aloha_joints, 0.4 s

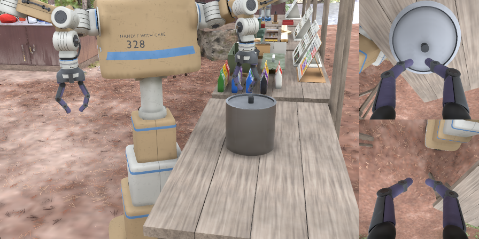R joints 123 45 -122 119 -72 16 65, 344 -314 251, 0 0 -100, -8 100 0, 27, tips 0 -22 146, 0 21 146. L joints 126 54 -121 134 -75 14 26, 290 330 251, 0 0 -100, 77 64 0, 24, tips 0 21 146, 0 -20 146. Torso joints 585. Base. Camera 1746 -229 722, -91 19 -36, 21 98 -3
[2.198, 0.942, -2.108, 2.332, -1.313, 0.238, 0.453, 0.19, 0.000, 0.021, 0.146, 0.000, -0.020, 0.146, 2.146, 0.791, -2.132, 2.076, -1.262, 0.274, 1.138, 0.21, 0.000, -0.022, 0.146, 0.000, 0.021, 0.146, 0.585, 0.000, 0.000, 0.000]

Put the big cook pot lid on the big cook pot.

[2.285, 0.658, -1.985, 2.358, -1.211, 0.412, 0.789, 0.21, 0.000, 0.021, 0.146, 0.000, -0.021, 0.146, 2.149, 0.791, -2.131, 2.077, -1.264, 0.276, 1.139, 0.21, 0.000, -0.022, 0.146, 0.000, 0.021, 0.146, 0.584, 0.000, 0.000, 0.000]
